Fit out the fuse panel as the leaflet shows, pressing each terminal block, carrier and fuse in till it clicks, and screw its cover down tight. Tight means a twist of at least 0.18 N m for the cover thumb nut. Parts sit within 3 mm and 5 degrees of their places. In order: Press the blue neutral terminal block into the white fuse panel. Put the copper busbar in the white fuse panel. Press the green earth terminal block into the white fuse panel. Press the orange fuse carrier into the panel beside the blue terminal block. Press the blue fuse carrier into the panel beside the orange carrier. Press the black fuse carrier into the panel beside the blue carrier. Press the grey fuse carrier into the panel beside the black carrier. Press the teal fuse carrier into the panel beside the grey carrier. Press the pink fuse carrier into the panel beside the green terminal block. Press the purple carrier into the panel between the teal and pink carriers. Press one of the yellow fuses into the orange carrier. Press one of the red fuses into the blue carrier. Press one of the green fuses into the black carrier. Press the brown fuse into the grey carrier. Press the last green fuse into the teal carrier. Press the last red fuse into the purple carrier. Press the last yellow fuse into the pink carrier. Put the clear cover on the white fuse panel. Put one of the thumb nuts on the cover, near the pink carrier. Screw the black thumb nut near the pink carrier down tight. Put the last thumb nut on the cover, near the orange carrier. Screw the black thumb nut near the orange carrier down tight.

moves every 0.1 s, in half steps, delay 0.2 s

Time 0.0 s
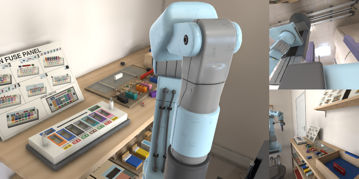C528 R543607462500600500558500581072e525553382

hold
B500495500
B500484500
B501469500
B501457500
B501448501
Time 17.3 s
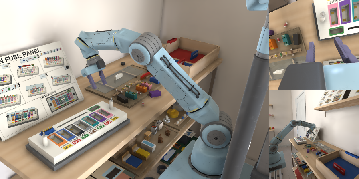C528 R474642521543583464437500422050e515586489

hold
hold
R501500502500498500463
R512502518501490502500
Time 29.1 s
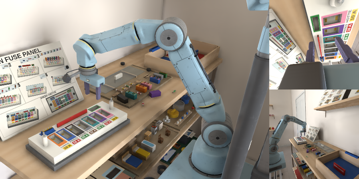C528 R462643502501600501579500438052e536567477

R561508584
R562510582500498500500
R561508584e527494535
R561508584
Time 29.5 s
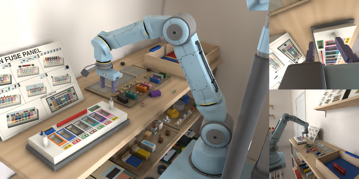C528 R476645521500600500580500440052e543564483

R563508587
R561508584500498500500
R563508587
R561510584
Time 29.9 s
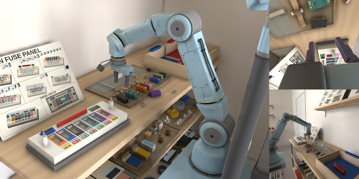C528 R489647540500600500580500440052e548564491

R561508584500498500500
R563508587
R565508587
R561508584
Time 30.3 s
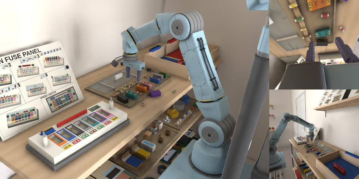C528 R503649559500600500581500441052e551566499

R559508583501498498500
R563510586
R561508584500498500500
R563506585
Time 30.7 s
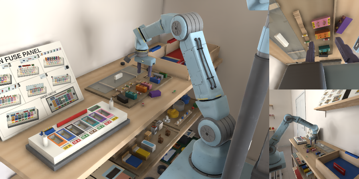C528 R517651578501600500582499442052e553570510

R563508587
R563510586e524534561
R561508584500498500500
R561510584
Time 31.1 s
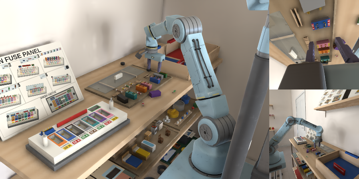C528 R531652596501600500582499443052e557576523

R555516576
R546524563
R530534542502498501500
R510538515
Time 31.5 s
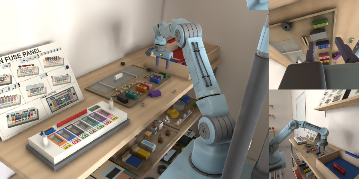C528 R543656613501600499583499444052e561587535

R501524502
hold
R500500500
hold
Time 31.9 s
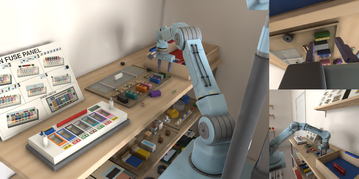C528 R545661615500600500583500444052e562589538

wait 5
R500512500500504500500
R500526500
R500532500498502501500
R500528500
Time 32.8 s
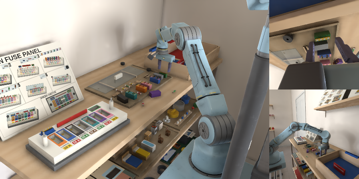C528 R545663615500600500582500443052e562590538

R502518499
R503508497
hold
R500500500
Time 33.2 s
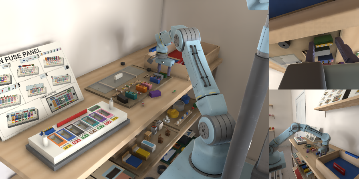C528 R545668615500600499582500443052e562591539

R500500500500500500460
R500500500500500500460
R500500500500500500460
R500500500500500500490
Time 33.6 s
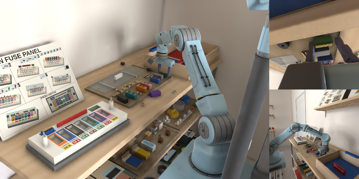C528 R545668615500600499582500443045e562591539

R500500500500500500490
R500500500500500500490
hold
hold
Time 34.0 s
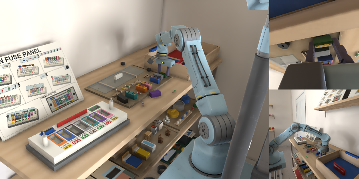C528 R545668615500600499582500443044e562591539

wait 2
R499476498
R494454492500498500500
R478446469502488501500
R460452445500480500500
R449466425501474498500
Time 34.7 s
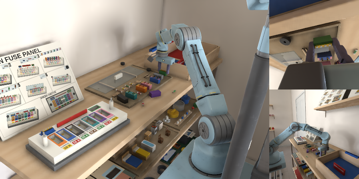C528 R544662613500600499583500444044e562586535

R442486419501470498500
R439494414498468499500
R439494416498470499500
R439494414500470500500
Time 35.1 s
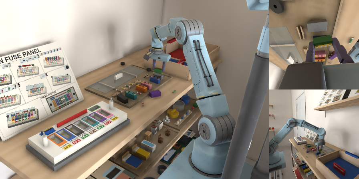C528 R532656597500600500593500462044e558576523

R439492414500468500500
R441492415500468500500e498476458
R441494417500470500500
R439494414498470499500
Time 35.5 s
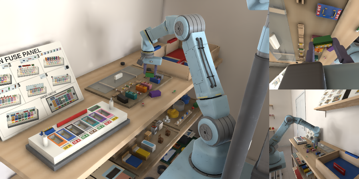C528 R519654578500600500599500485044e557569512

R437494415498470499500
R439494416500470500500
R439494414500468500500
R439492414500468500500
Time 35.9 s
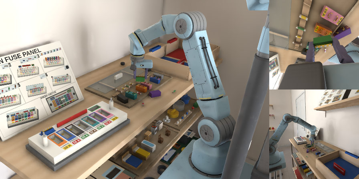C528 R507653561501600499600500506044e555567505

R439494414500470500500
R441494417500470500500
R441494417498468499500
R439494414498470499500
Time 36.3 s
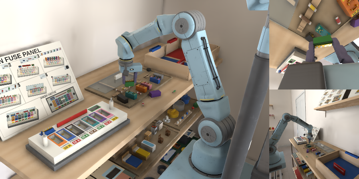C528 R492652540501600500595499532044e551564496

R439494414499470502500
R439494416499468502500
R439492416500468500500
R437494413500470500500
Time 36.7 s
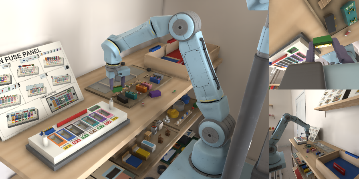C528 R478650521500600499584500553044e546565491

R443496417500470500500
R445504422500472500500
R452512434500476500500
R471522463500486500500
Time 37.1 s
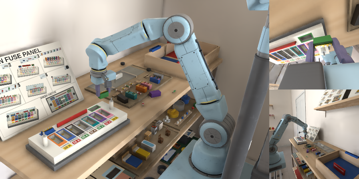C528 R465649502501600500569500572044e538567486

R491526489
R500524500
R502518501
hold
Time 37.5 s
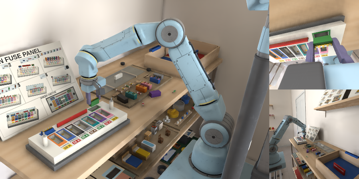C528 R460654495501600500563499578044e534570486

hold
hold
R502506501499500502500
R504512499
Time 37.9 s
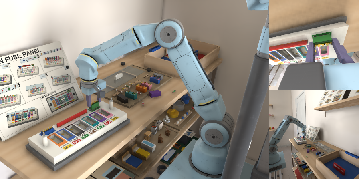C528 R460656495501600500563500578044e534570486

R503518497
R501524498e495506511
R500528500
R502526501
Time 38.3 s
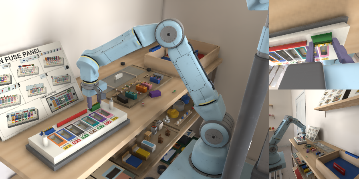C528 R460659495500600500563500578044e533570487

R502528501
R502526499
R502518499
R502510499
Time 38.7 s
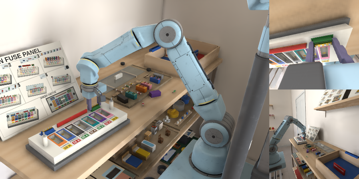C528 R460660495500600501563499578044e533570487

R502502499
R502494499
hold
hold
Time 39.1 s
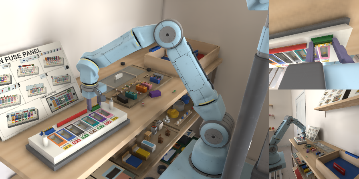C528 R460660495500600500563500578044e533570487

R501494496498500499510
R499494496498500499506
R499496496
hold
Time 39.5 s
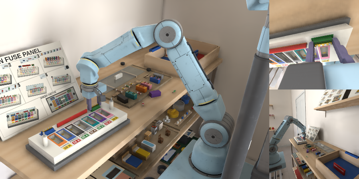C528 R460659495500600500563500578050e533570487

hold
hold
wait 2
R502478501
R507458506500500500481
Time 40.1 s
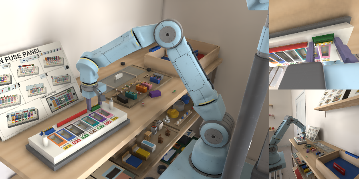C528 R460659495500600499563500578050e533570487

R524460532
R546476559500498500500
R560490573
R565498577500498500500
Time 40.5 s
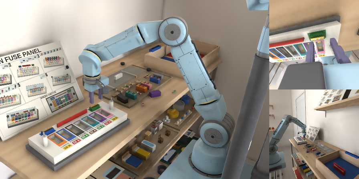C528 R466652501500600500563500578031e539567488

R563504578500498500500
R563504578500498500500
R565504579500498500500
R565502577500496500500
